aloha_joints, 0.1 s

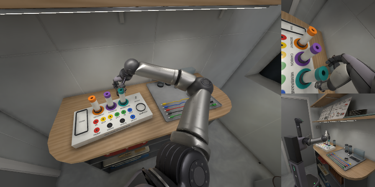R joints 127 74 65 109 -92 -63 22, 509 -254 1027, 1 -3 -100, 97 24 1, 56, tips 13 5 104, 20 73 105, 6 73 105, -8 34 55. Torso joints 735. Base. Head -43 45. Camera 111 -58 1411, 52 -48 -70, -68 -74 0
[2.222, 1.290, 1.135, 1.903, -1.607, -1.096, 0.385, 0.70, 0.013, 0.005, 0.104, 0.020, 0.073, 0.105, 0.006, 0.073, 0.105, -0.008, 0.034, 0.055, 0.735, 0.000, 0.000, 0.000, -0.742, 0.780]

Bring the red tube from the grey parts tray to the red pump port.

[2.281, 1.256, 1.168, 1.853, -1.540, -1.173, 0.355, 0.70, 0.013, 0.005, 0.104, 0.020, 0.073, 0.105, 0.006, 0.074, 0.105, -0.008, 0.034, 0.056, 0.735, 0.000, 0.000, 0.000, -0.741, 0.779]
